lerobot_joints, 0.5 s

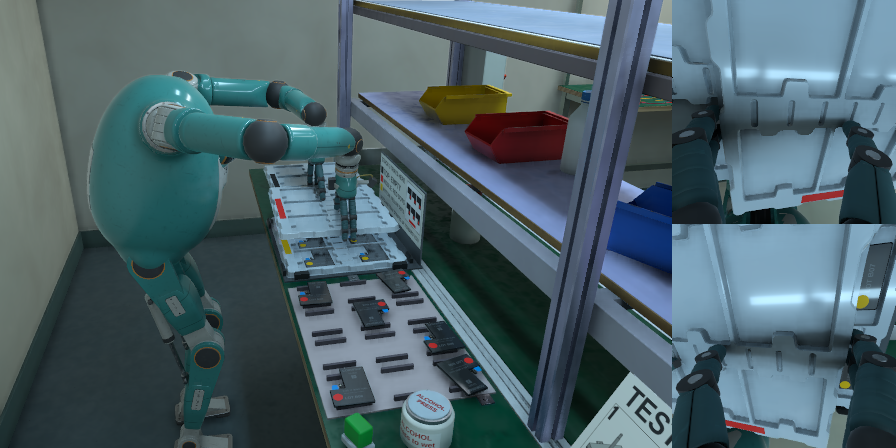R joints 83 78 -78 106 101 -70 133, 451 -270 87, 0 18 -98, 0 -98 -18, 126, tips 0 -75 145, 12 75 146, -12 75 146. L joints 89 33 -71 98 -95 80 -8, 427 -38 85, 2 -18 -98, 0 -98 18, 126, tips 0 75 145, 12 -75 146, -12 -75 146. Torso joints 474. Base. Camera 108 -1662 709, 21 89 -40, 98 -22 1
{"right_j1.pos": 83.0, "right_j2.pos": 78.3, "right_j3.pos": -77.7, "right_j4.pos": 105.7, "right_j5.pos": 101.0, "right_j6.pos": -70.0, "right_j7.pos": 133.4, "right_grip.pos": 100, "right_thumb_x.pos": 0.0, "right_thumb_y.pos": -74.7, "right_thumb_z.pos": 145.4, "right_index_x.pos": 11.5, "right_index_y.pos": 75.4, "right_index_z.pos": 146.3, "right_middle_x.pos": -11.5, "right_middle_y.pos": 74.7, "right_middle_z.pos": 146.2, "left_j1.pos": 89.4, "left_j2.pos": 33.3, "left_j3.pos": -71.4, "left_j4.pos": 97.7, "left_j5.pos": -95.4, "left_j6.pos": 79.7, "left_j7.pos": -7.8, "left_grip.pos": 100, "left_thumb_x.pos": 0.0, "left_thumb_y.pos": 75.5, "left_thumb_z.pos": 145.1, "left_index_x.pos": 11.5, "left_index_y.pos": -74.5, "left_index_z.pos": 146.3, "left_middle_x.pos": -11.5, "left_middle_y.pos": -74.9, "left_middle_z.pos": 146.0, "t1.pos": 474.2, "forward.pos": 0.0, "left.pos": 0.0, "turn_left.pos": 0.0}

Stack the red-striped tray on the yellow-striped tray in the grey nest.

{"right_j1.pos": 77.6, "right_j2.pos": 84.1, "right_j3.pos": -76.7, "right_j4.pos": 100.7, "right_j5.pos": 104.1, "right_j6.pos": -68.8, "right_j7.pos": 120.6, "right_grip.pos": 93, "right_thumb_x.pos": 0.0, "right_thumb_y.pos": -75.7, "right_thumb_z.pos": 145.2, "right_index_x.pos": 11.5, "right_index_y.pos": 60.5, "right_index_z.pos": 151.2, "right_middle_x.pos": -11.5, "right_middle_y.pos": 61.7, "right_middle_z.pos": 150.2, "left_j1.pos": 92.0, "left_j2.pos": 19.9, "left_j3.pos": -72.7, "left_j4.pos": 84.5, "left_j5.pos": -96.8, "left_j6.pos": 77.8, "left_j7.pos": -8.1, "left_grip.pos": 94, "left_thumb_x.pos": 0.0, "left_thumb_y.pos": 75.4, "left_thumb_z.pos": 145.6, "left_index_x.pos": 11.5, "left_index_y.pos": -61.6, "left_index_z.pos": 150.3, "left_middle_x.pos": -11.5, "left_middle_y.pos": -61.1, "left_middle_z.pos": 150.9, "t1.pos": 474.2, "forward.pos": 0.0, "left.pos": 0.0, "turn_left.pos": 0.0}
